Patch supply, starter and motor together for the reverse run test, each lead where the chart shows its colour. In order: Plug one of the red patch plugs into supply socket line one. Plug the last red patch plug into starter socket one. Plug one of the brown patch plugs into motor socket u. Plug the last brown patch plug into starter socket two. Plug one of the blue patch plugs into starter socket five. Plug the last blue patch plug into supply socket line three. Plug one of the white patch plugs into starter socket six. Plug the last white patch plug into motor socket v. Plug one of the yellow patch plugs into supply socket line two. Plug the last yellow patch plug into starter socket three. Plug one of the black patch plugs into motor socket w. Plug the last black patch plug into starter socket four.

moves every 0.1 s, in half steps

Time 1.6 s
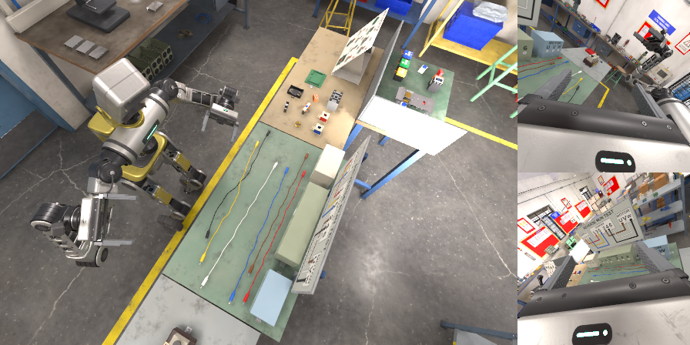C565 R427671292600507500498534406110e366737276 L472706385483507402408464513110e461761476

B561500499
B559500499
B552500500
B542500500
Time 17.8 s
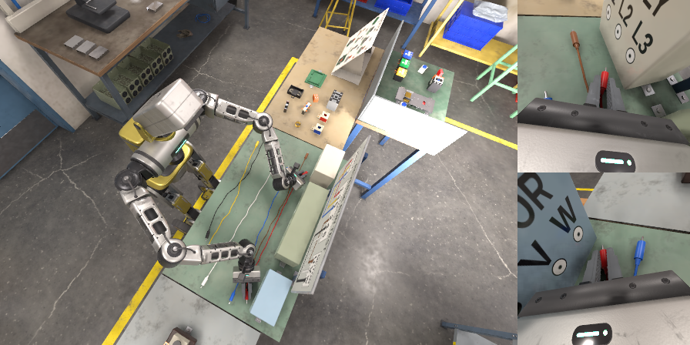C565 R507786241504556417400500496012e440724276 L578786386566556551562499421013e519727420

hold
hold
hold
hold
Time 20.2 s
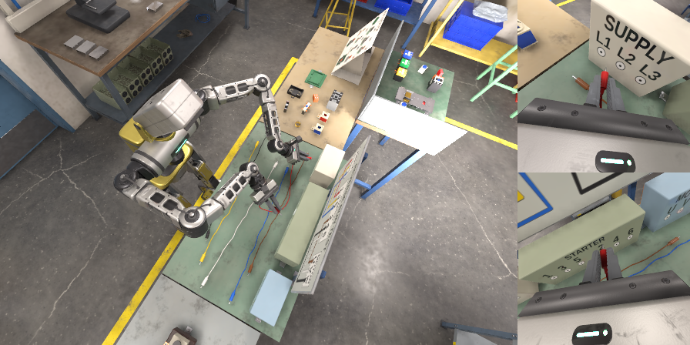C565 R538748325560556443431500428012e461703299 L581773404583556500500500400012e516713464

R548538599500472500500e534518561 L511498535500538500500
R549544596500472500500 L515500533500536500500
R551552591500472500500 L516500528500536500500
R553558583502474499500 L519500524500536500500
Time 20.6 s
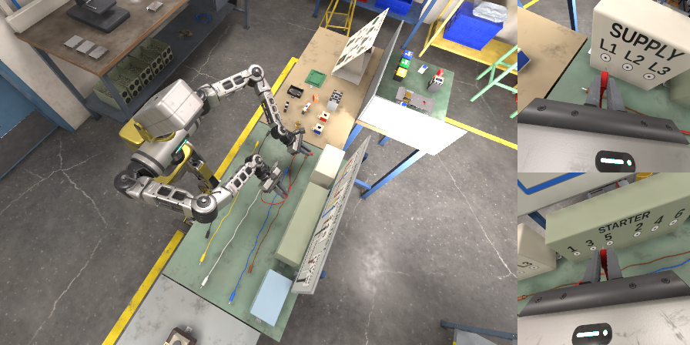C565 R548756343569556454445499417012e467709313 L584773409581556481476500403012e508712478

R555568573502478499500 L520502517500534500500
R556572561500484500500 L521502510500528500500
R552562541 L517502503500516500500
R544546520 L513500498
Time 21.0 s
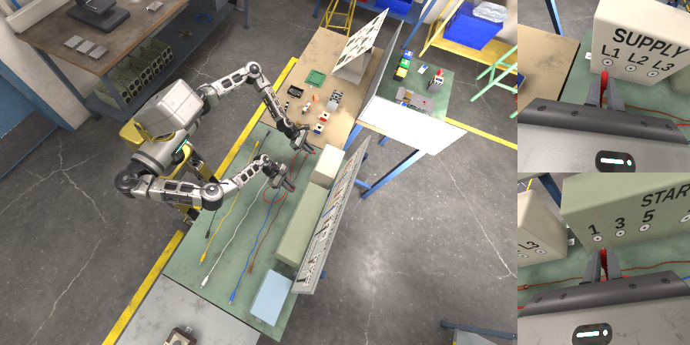C565 R560771357574556462455499411012e471719327 L588774412575556465457500409012e505712482

R530528502 L507500496500502500500
R520514494
R512504494
R507502496 L500502500
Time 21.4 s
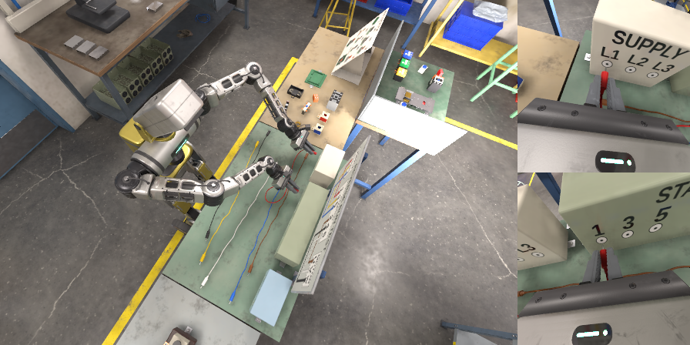C565 R564774357574556463455500411012e471723333 L589774412575556464457500410012e506712481

hold
hold
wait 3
R504500498 L504498498
R507498496 L507498496
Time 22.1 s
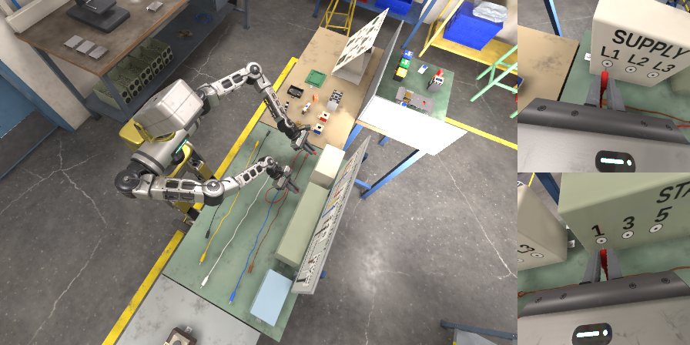C565 R565774357574556462455500411012e471723333 L589774412575556464457500410012e506712481

R509500495 L509500495
R509500495 L509500495500502500500
R511500495499500498500 L511500495
R512500496 L511500495
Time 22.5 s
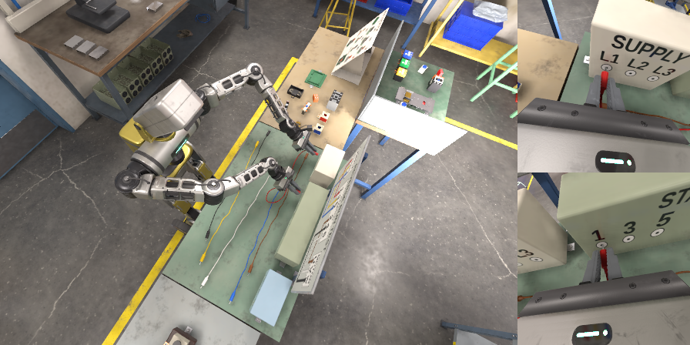C565 R567774356574556462455500411012e471724335 L591774411575556464456500410012e507711479

R511500495 L511500495
R511498495 L511500495
R514498493 L514498493
R515500490e496512505 L517500494
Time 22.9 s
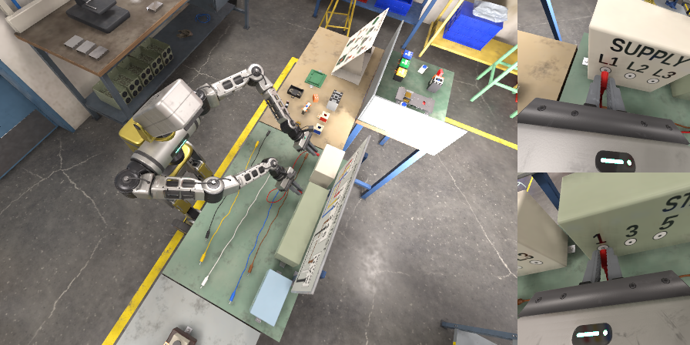C565 R569774355574556462455500411012e470725337 L593774410574556464456500410012e508711477

R514498493501498497500e498518501 L517500494
R516498496e495524503 L521500492
R516498496e494528505 L522500491
R516498492e496528506 L524500490
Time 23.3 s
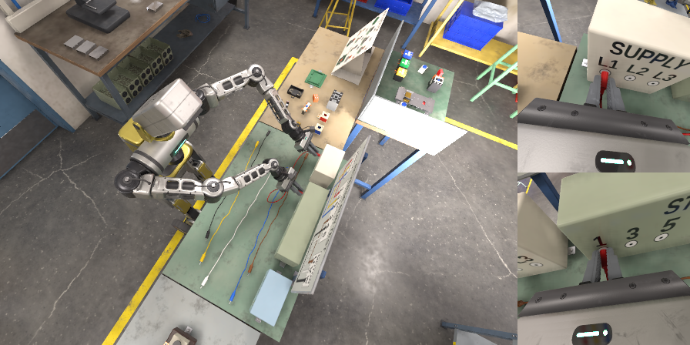C565 R570774355574557463455500411012e470730337 L594774409574556464456500410012e509711476

R513500491499498498500e496518502 L522500491
Re498508501 L521498492
L521498492498498496500
hold
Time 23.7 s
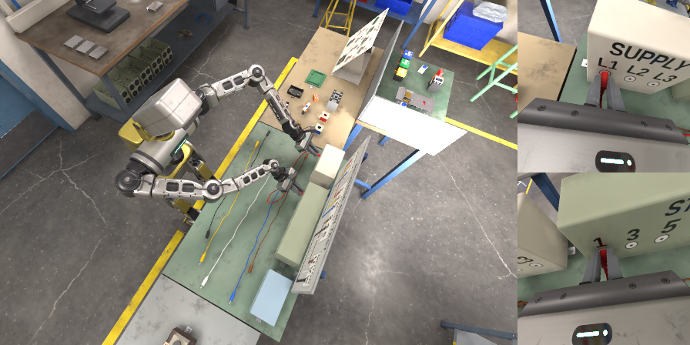C565 R570774354574557463455500411012e469732337 L594774409574557464456500410012e510710475

hold
R512500492499500498513 L522498491498500496514
R513500491 L524498490
L514506493500500500500
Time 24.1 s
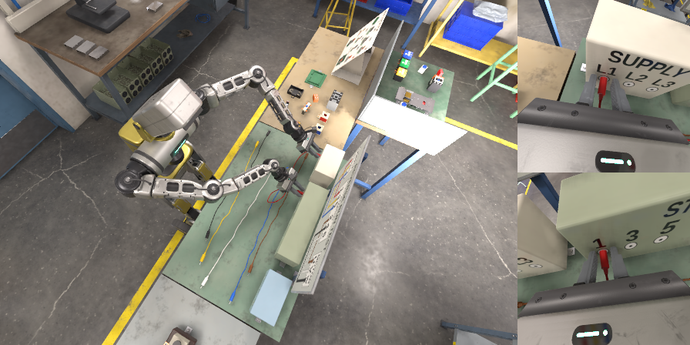C565 R570774354574557463455500411024e469732337 L597773407575555463456500410026e511711474

R508500494 L501504502
R496490500 L497500504
R479476508499502498500 L493496504
R456464511499512498500 L489490505
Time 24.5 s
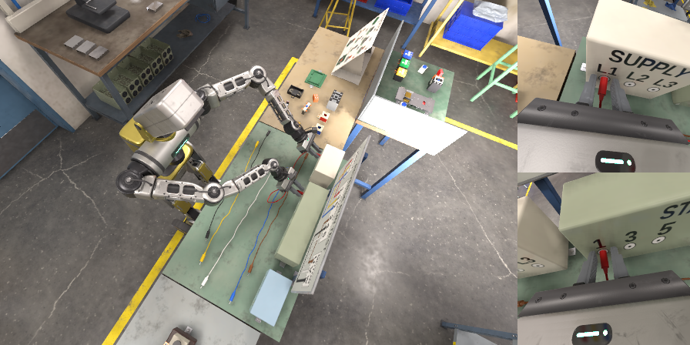C565 R568771355574556463455500411025e469732334 L596773408575556464456500410026e510711475

R442458505500522500500 L488488506
R436462485500530500500 L488490506
R435470461500536500500 L487490505500498500500
R442482440500538500500 L485488505500488500500
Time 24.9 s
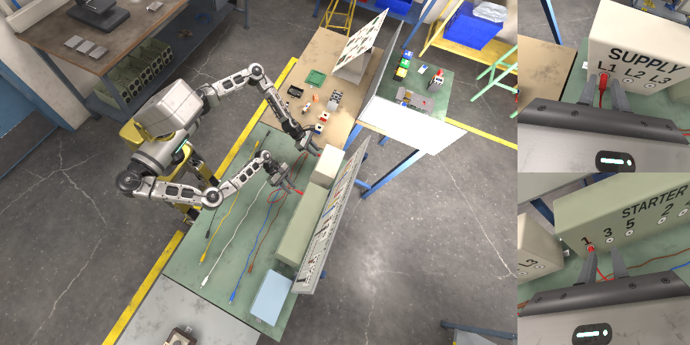C565 R555764352565556449438501422025e469730328 L593771409575556464457500410026e508710478

R450490429500538500500 L485488505500478500500
R456496422499540503500 L487490505500472500500
R457500421499540503504 L487488505500468500503
R460500422500540500500 L485488505500466500500
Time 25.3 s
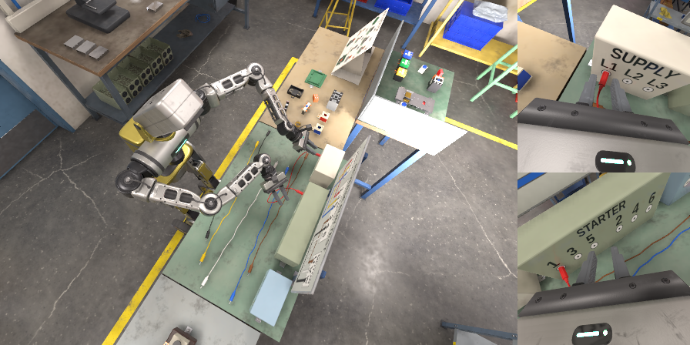C565 R545762336548556432418500442029e468731322 L590768411581556479475500403029e508710477

R458500422500538500503 L485488505500466500503
R458498422500538500500 L484490504500466500500
R458498422500538500500 L485490501500468500500
R458498422500538500500 L484494499500466500500
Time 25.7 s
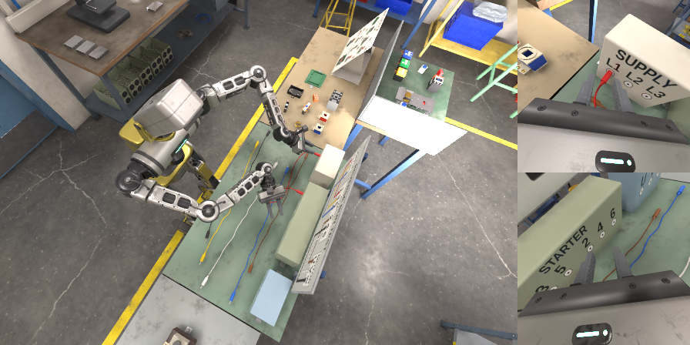C565 R536762319527556422405501468032e466732316 L587766411583555499500500400032e512710472

R459500424498538501503e494486471 L484498499500466500504
R461500423500538500500e499458467 L487506497501466502500
R460498422500538500500e498446465 L495514498501466502500
R458498422500538500500e495452469 L499518498500466500500
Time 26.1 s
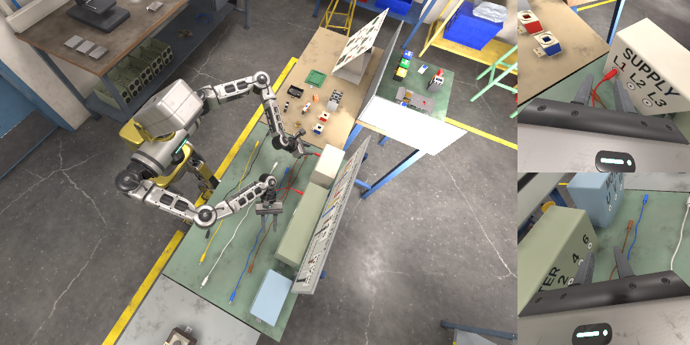C565 R528762302504556417400501495035e465725309 L584767411580556521525500403036e516710463

R459498424501538502500e494464476 L502520499500466500500
R459498424501538502500e494470479 L503520501500468500500
R459500424500538500500e494478480 L503518501500468500500
R460506426500538500500e491496482 L502518504500466500500
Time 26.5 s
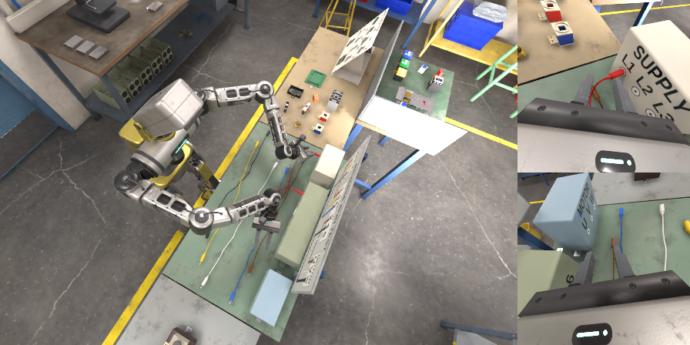C565 R519762286481556419403500523035e464718303 L585771411573556540548500412036e520713451

R463516427500536500500e494510488 L504518503500468500500
R470540428500528500500 L502520504500476500500
R476558436500518500500 L502520504500484500500
R484560452 L504518503
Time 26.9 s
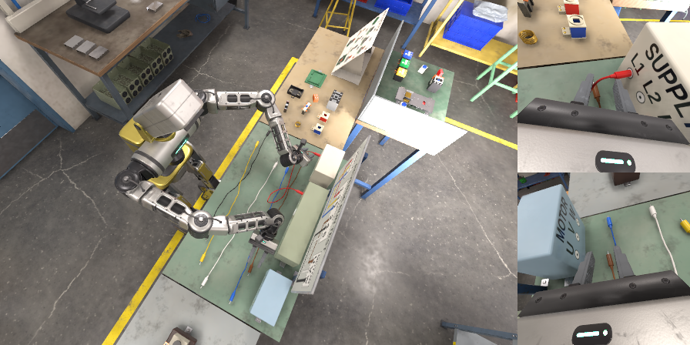C565 R512769271464556425410500544035e462723301 L585775412564556553564499423036e521717443

R494552471 L505512502
R500534487 L504508500
R502518495
R501508497 L502502499
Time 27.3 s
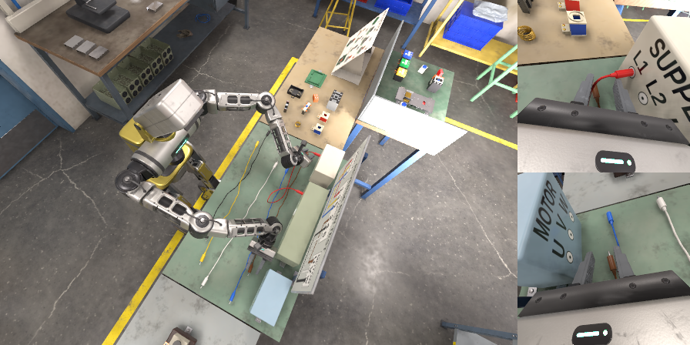C565 R511777266463556426410500544035e462728302 L586777412564556553564499423036e521718442

hold
hold
hold
hold
R496506505500496500490
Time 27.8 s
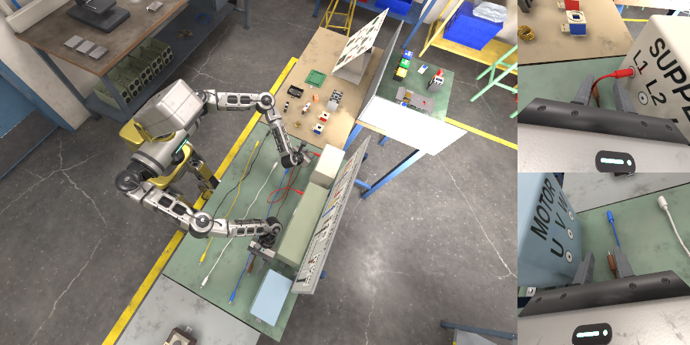C565 R511778266464556425410500544035e462728302 L586777412564556553564499423036e521718442

R491516509500492500485
R490526507500490500500
R494532505500492500500
R497530504500494500500
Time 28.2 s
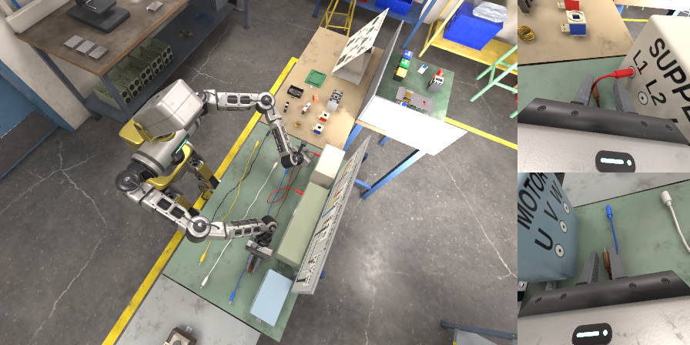C565 R510782268468556423408500538020e459730299 L586777412564556553564499423036e521718442

R498522501
R500512500
R500508500
hold
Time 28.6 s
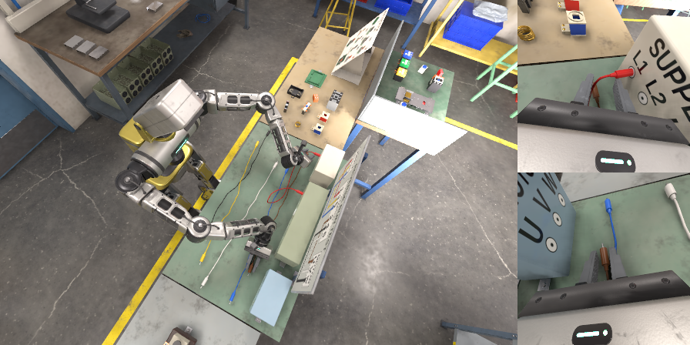C565 R509785268469556423407500537020e459731299 L586777412564556553564499423036e521718442

hold
R500504500503500501480
hold
hold
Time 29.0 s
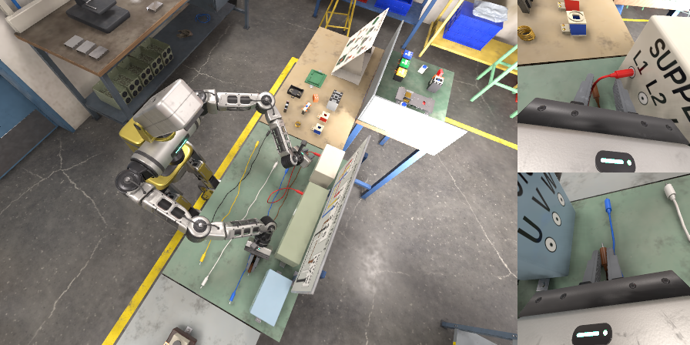C565 R509785268469556423407500537012e459731299 L586777412564556553564499423036e521718442

hold
hold
hold
R495498491 L494500492
R491494482 L487500484500498500500
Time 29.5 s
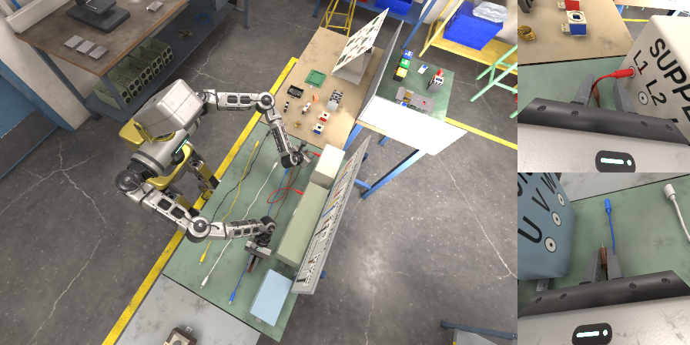C565 R509785268469556423407500537012e459731298 L586777412564556553564499423036e521718442

R485494471 L481500476500492500500
R483494471 L478500475500484500500
R483494471 L479500477500474500500
R485496470 L480502479501468502500
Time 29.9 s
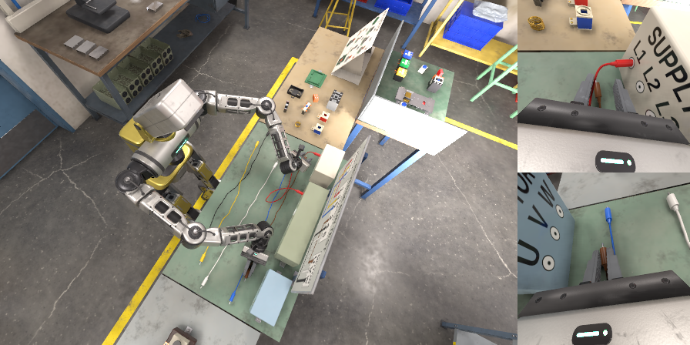C565 R506784262469556423407500537012e455730292 L582777407557556560572499431036e521720434

R485498471e488490481 L480502479501466502500
R485498471 L480500479502468499500
R488498477 L482498482502474499500
R492502484 L485500488500480500500
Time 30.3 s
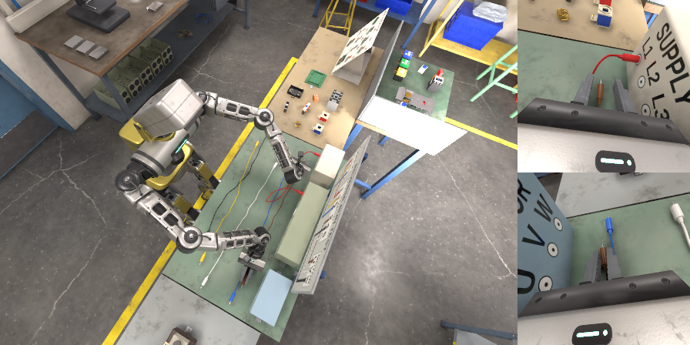C565 R503784256469556423407500537012e452728289 L577777402542555572586500449036e520723422

R495500489 L492500493
R496500493 L497502495500496500500
hold
hold
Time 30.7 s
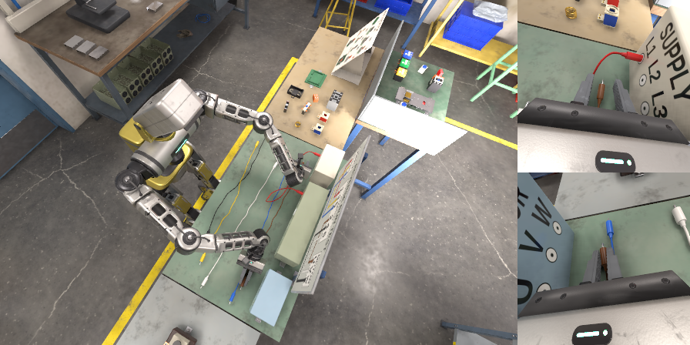C565 R502784254469556423407500537012e452728288 L576778401538556574589500454036e519724418

R500500500
hold
hold
L501508497500502500489
L500520496500502500484
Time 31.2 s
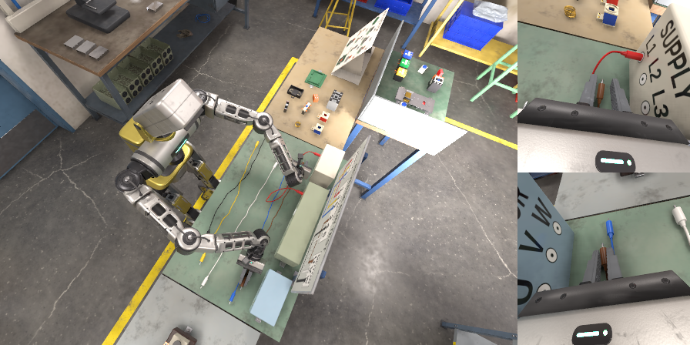C565 R502784254469556423407500537012e452728288 L576779400539556573588500453020e519724418

L500528496
L501530497
L499528498
L500520500
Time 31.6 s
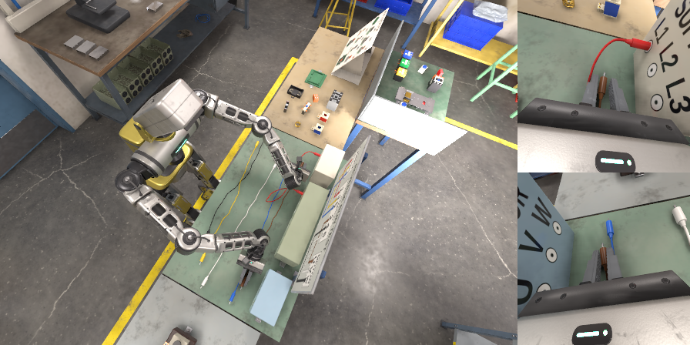C565 R502784254469556423407500537012e452728288 L576785400539556574588500453020e518728416

L500512500
L500506500
hold
hold
L500500500500500500480
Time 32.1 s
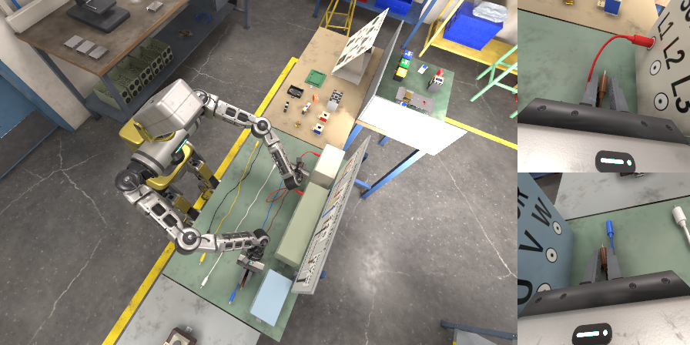C565 R502784254469556423407500537012e452728288 L576786400539556573588500453020e517729416

hold
hold
hold
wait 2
L498480496
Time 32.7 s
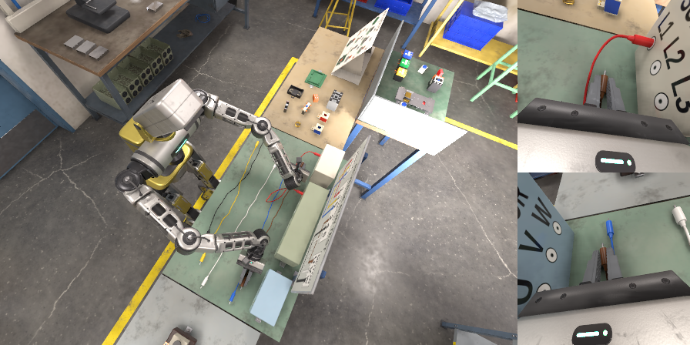C565 R502784254469556423407500537012e452728288 L576786400539556573588500453012e517729416

L494456492
L488434486500504500500
L486424480500508500500e511448517
R500498500 L484420472500520500500
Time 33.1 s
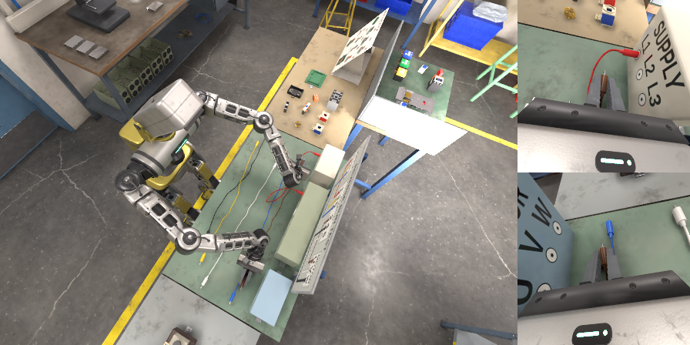C565 R502784254469556423407500537012e452728288 L574773397541556572587500450012e519721419

R500494500 L483422466500532500500
R500488500e501498497 L482428460500536500500e506446526
R501486502e497490495 L477432455500536500500e503436514
R499486503500492500500 L473438451500536500500e496430505
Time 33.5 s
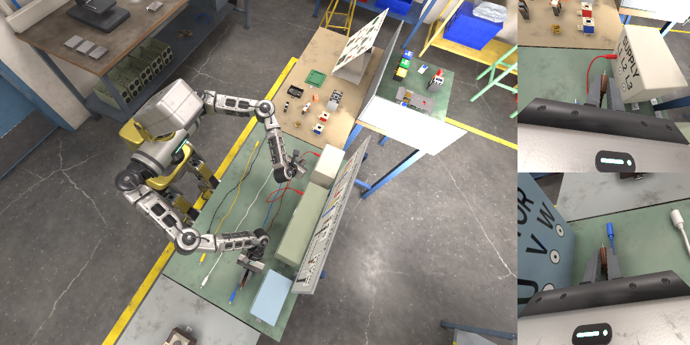C565 R502782254469556423407500537012e451727287 L570757389558556559571500430012e521709424

R501484502499484498500 L472446449500536500500e493438499
R502482504500474500500 L470456446501534502500e492454497
R505484504500466500500 L467464445501532502500
R505484506500462500500 L468470442500530500500
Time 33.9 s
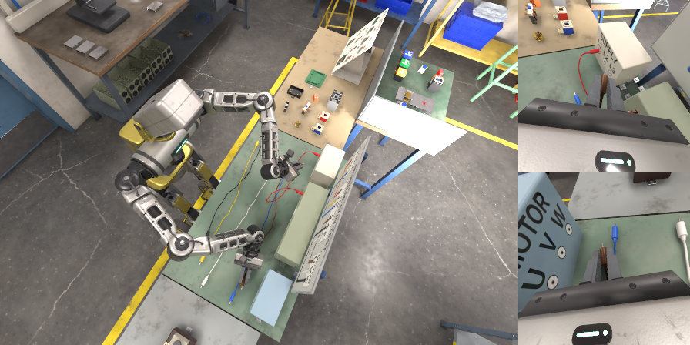C565 R502779255481556420403500523012e446723281 L564748379570556545554500416012e519698424

R505486509500462500500 L468476442500530500500
R507486510500462500500 L467484440500530500500
R508486512500462500500 L466488439500532500500
R509486513500462500500 L467494436500532500500
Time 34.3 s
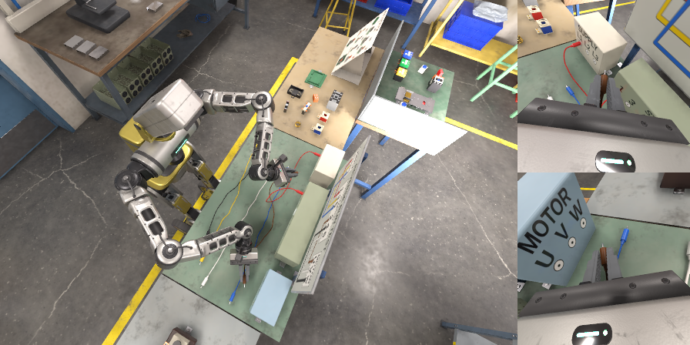C565 R504775257508556418400500491012e438719274 L556743364579556525530500405012e518695420

R510490515500462500500 L467500436498532501500
R513492516500462500500 L467508436498532501500
R513494516500462500500 L468514438500532500500e493496477
R514496515500462500500 L470520437500530500500e494502474
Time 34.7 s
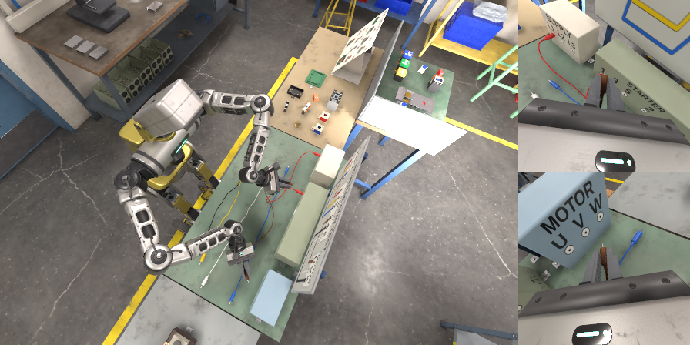C565 R506773261531556423407500463012e431716270 L549745351583556506507500400012e517695416

R515496512500462500500 L471524438500530500500e496510479
R517498512500462500500 L472530440500532500500e501524484
R517500512500462500500 L475534441500532500500e502528486
R520500508500462500500 L478540444500532500500
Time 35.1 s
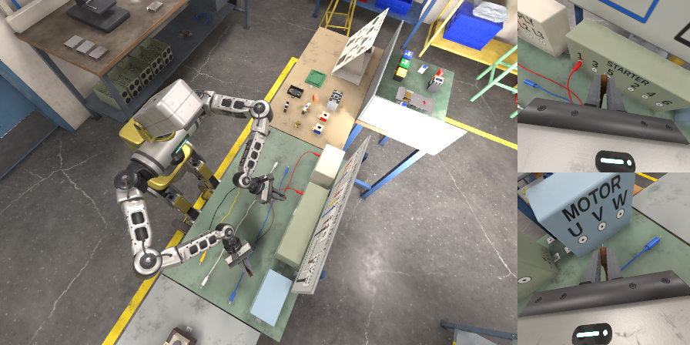C565 R510773263551556435421500438012e424714267 L543751337582556487484500401012e516699411

R518500504500462500500 L482544446500532500500
R517502503502462499500 L484548447498532501500
R516502501502462499500e466490490 L488552450498530501500
R515502499500464500500 L496556453500524500500
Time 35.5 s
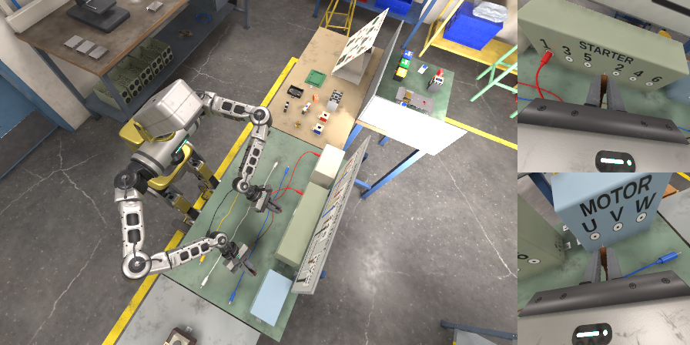C565 R514773264567556452442500419012e416713264 L540761326576556468462500408012e516705409

R514500497500468500500 L505558457500516500500
R510502497500480500500 L513552464
R507500496 L518542473
R506500499 L516528483
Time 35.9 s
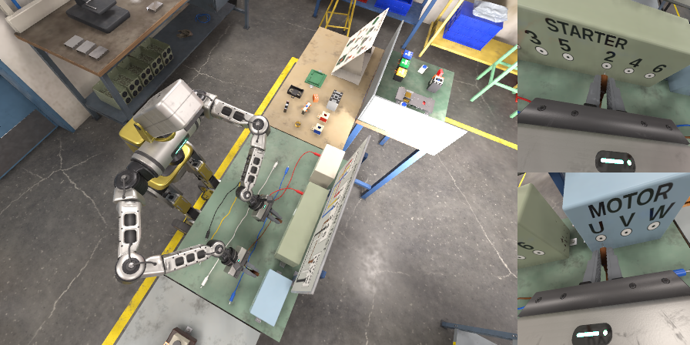C565 R516773263574556463455500411012e413712263 L542772318574556463455500411012e515713404

L512512492
L505504497
hold
hold
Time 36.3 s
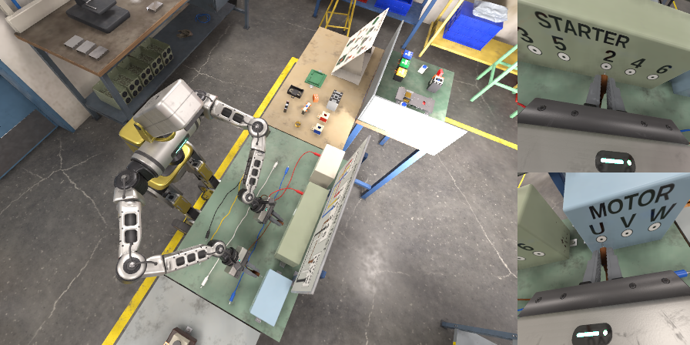C565 R517773263574556463455500411012e414712263 L543774317574556463455500411012e514714403

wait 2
R502500499 L504498498
R507500496500498500500 L507498496
R511500495 L508498494
R511500495 L510500493
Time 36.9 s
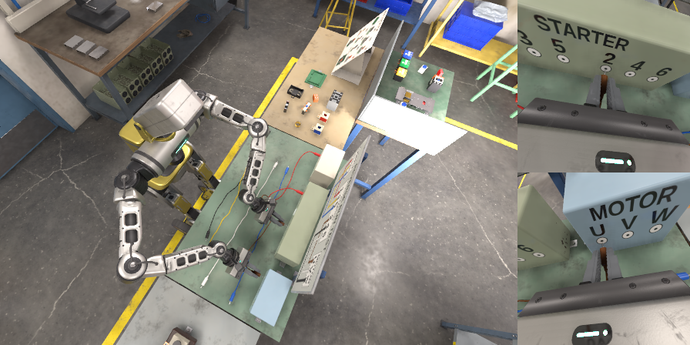C565 R518773263574556463456500410012e414712264 L545774316574556463455500411012e514714402

R511500495 L511500495
R511500495 L511500495
R511500495 L511500495
R510500493 L511500495499500498500
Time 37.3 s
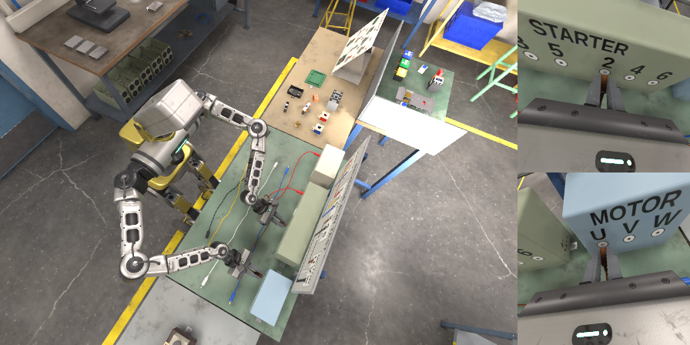C565 R520773262574556463456500410012e416712264 L546774315574556463455500411012e514715402

R513500491 L514500493
R515500490 L516500492
R515500490 L516500492
R519500488 L520500490
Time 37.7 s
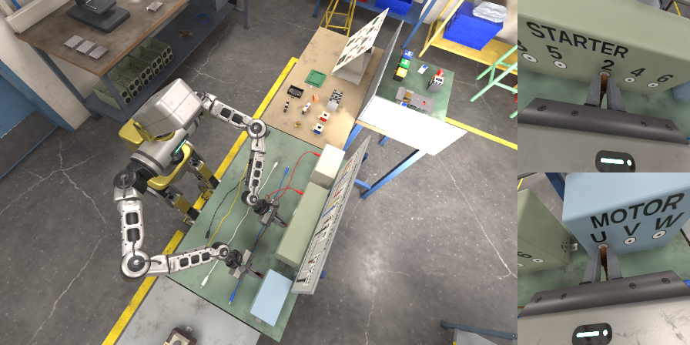C565 R521773262574557464456500410012e417712264 L547774315574556463455500411012e513715401

R522500486 L521500489
R524500486 L523500488
R522500486 L521500489
hold
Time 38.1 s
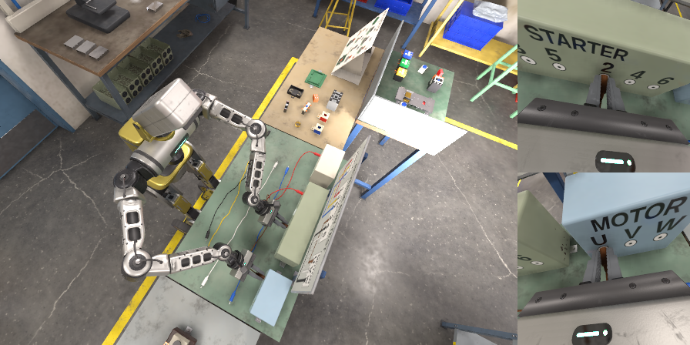C565 R522773261573557464456500410012e419712265 L548774314574557463455500411012e513716400

R515500490 L518500491
R512500492 L512500494
R506500495 L509500495
R503500496 L505500497
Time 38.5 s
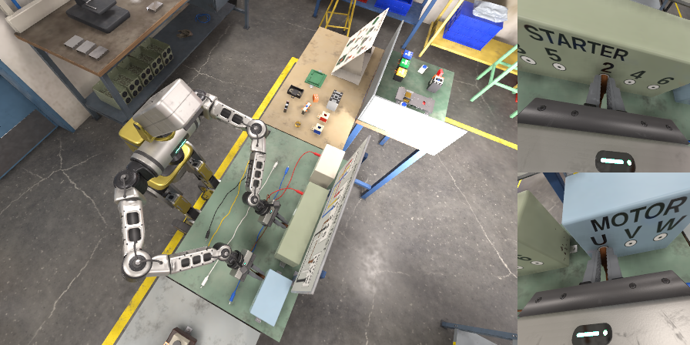C565 R522773261574557464456500410012e418712265 L548774314574556463455500411012e513715401

R499500498 L502500499
R497500499 L498500501e500492500
hold
hold
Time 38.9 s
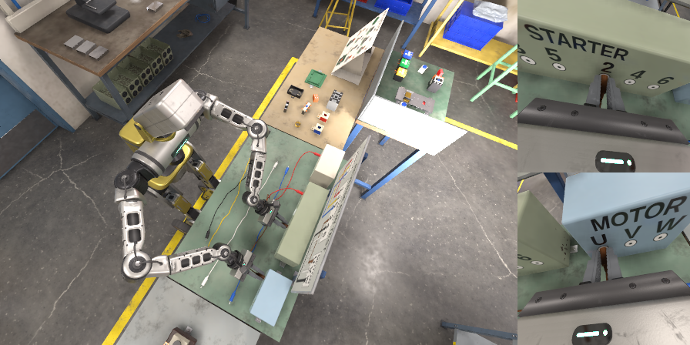C565 R522773261574556464456500410012e417712264 L548774314574556463455500411012e513714401

hold
R497500499500500500514 L500500500500500500514
R499500498
R497500499
